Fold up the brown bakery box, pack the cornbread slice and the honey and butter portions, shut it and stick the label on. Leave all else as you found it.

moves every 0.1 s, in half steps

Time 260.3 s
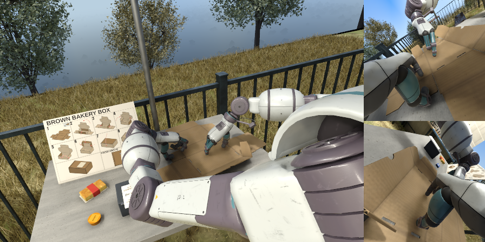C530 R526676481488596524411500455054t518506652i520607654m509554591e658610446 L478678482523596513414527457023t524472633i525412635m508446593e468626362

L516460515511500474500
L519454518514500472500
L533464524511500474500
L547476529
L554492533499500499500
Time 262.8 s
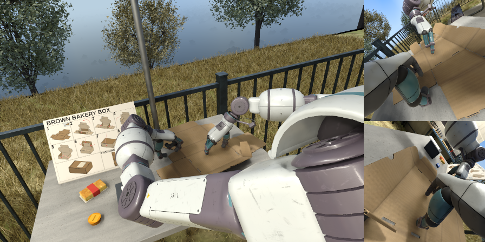C530 R526676481488596524411500455054t518506652i520607654m509554591e658610446 L470675477512599507412514455023t524472633i525412635m508446593e463622359

L506538511
L514520514
L517506517
L516506515
hold
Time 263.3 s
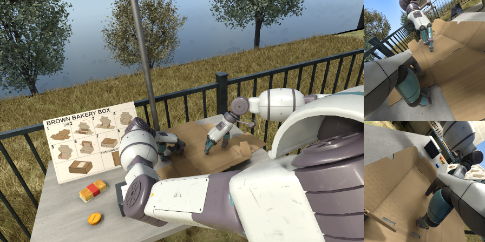C530 R526676481488596524411500455054t518506652i520607654m509554591e658610446 L473679479512599507412514455023t524472633i525412635m508446593e465623361

L503508508
hold
hold
L503502508
L507498510
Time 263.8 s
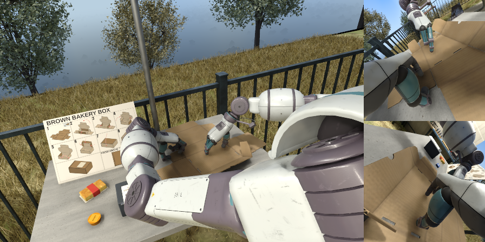C530 R526676481488596524411500455054t518506652i520607654m509554591e658610446 L474679480512599507412514455023t524472633i525412635m508446593e466623361

L507492510
L504488507
L504478510500500497500
L507472513501500493500
L511470514503500489500
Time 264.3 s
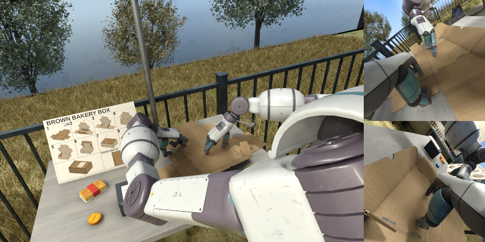C530 R526676481488596524411500455054t518506652i520607654m509554591e658610446 L476673481514599508412516455023t524472633i525412635m508446593e465623361

L516474515504500487500
L520476517504500490500
L519480515503500491500
L494484503503500491500e490496493
L465496491504500490500
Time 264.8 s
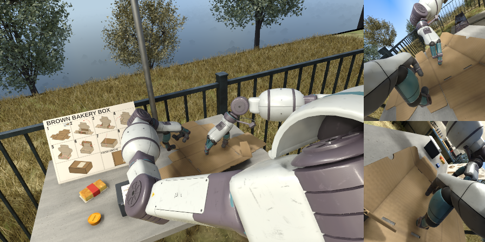C530 R526676481488596524411500455054t518507652i520607654m509554591e658610446 L481665483522597511414525456023t524472633i525412635m508446593e465623361

L447520482503500491500
L455550484
L473570493500500497500
L490574504
L499552507
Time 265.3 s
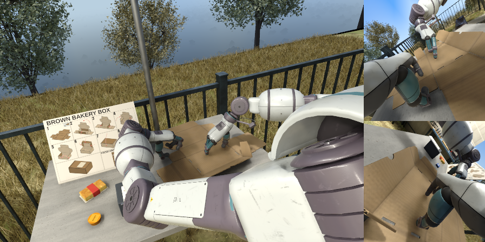C530 R526676481488596524411500455054t518506652i520607654m509554591e658610446 L473675479526596514415530457023t524472633i525412635m508446593e465625359

L499522507
L497508506
hold
L499508507
L510510513499500501500
